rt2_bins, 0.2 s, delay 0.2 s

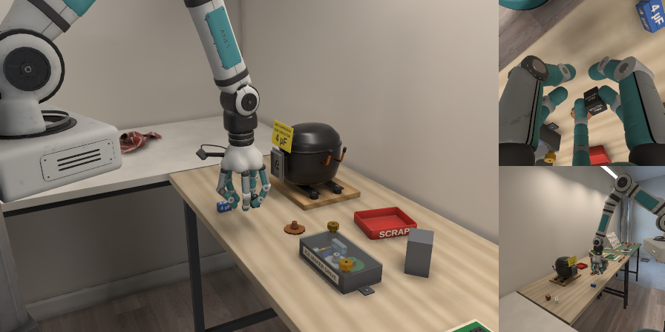R 490 -70 74, 1 0 -100, 95 -32 1, 38, tips 0 -25 146, 25 -8 146, 18 22 147, -17 21 146, -25 -8 146. Base. Camera -208 -804 550, 65 67 -36, 71 -71 -3

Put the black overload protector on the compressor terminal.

0 145 143 149 131 111 127 203 128 128 128 128 128 128 128 128 128 128 128 128 128 128 128 128 128 128
